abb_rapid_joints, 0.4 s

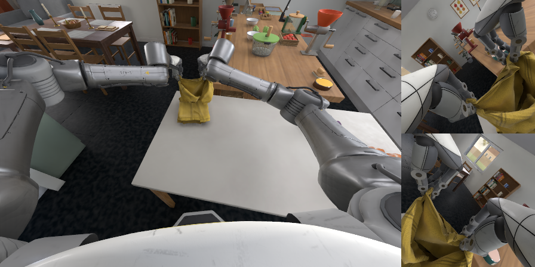R joints 64 36 -54 91 34 -64 44, 810 -80 1020, 26 0 -97, 90 35 24, 1, tips 17 40 136, 25 56 136, 7 57 137, -11 51 132. L joints 84 43 -88 91 40 -48 70, 809 55 1019, 26 0 -97, -91 34 -24, 0, tips 17 -43 135, 27 -57 137, 6 -48 133, -11 -51 132. Torso joints 722. Base. Camera 132 -7 1412, 60 -5 -80, -9 -100 0
T_ROB_R: MoveAbsJ [63.7,35.8,-54.2,90.7,33.6,-63.9,44.2], vmax, fine, tool0;
T_ROB_R: g_MoveTo 0.9;
T_ROB_R: Set_thumb [16.6,39.6,135.7];
T_ROB_R: Set_index [24.9,56.4,136.4];
T_ROB_R: Set_middle [6.7,57.1,136.7];
T_ROB_R: Set_ring [-11.1,51.3,131.6];
T_ROB_L: MoveAbsJ [84.1,42.9,-88.0,91.0,39.8,-48.0,69.6], vmax, fine, tool0;
T_ROB_L: g_MoveTo 0.0;
T_ROB_L: Set_thumb [17.3,-43.4,134.7];
T_ROB_L: Set_index [26.9,-57.2,136.6];
T_ROB_L: Set_middle [5.9,-47.6,133.3];
T_ROB_L: Set_ring [-11.4,-51.3,131.7];
Set_torso [722.2];
Set_base [0.0,0.0,0.0];

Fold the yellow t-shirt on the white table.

T_ROB_R: MoveAbsJ [65.1,34.4,-54.0,86.0,32.5,-60.6,42.6], vmax, fine, tool0;
T_ROB_R: g_MoveTo 0.0;
T_ROB_R: Set_thumb [19.5,65.7,125.7];
T_ROB_R: Set_index [21.5,40.8,130.2];
T_ROB_R: Set_middle [6.0,48.1,132.3];
T_ROB_R: Set_ring [-11.1,51.2,131.6];
T_ROB_L: MoveAbsJ [84.3,41.4,-87.4,86.6,38.5,-46.1,68.2], vmax, fine, tool0;
T_ROB_L: g_MoveTo 0.2;
T_ROB_L: Set_thumb [20.0,-64.7,126.2];
T_ROB_L: Set_index [22.0,-41.1,130.0];
T_ROB_L: Set_middle [5.7,-45.7,132.4];
T_ROB_L: Set_ring [-11.4,-51.2,131.7];
Set_base [0.1,0.1,0.0];
